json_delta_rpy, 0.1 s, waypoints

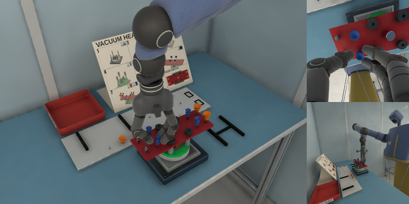R 606 -5 164, -2 -6 -100, -19 -98 7, 17, tips 0 -20 177, 15 19 178, -15 19 178. Base. Camera 101 261 755, 70 -35 -63, -45 -89 0

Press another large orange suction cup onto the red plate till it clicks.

{"arm": {"position": {"x": 0.1, "y": 0.5, "z": -1.0}, "rotation": {"roll": 0.6, "pitch": -0.3, "yaw": 0.0}, "thumb": {"thumb_x": 0.0, "thumb_y": 0.2, "thumb_z": 0.1}, "index": {"index_x": 0.0, "index_y": -0.4, "index_z": 0.1}, "middle": {"middle_x": 0.0, "middle_y": -1.0, "middle_z": 0.0}}, "base": {"forward": -0.1, "left": 0.0, "turn_left": 0.0}}
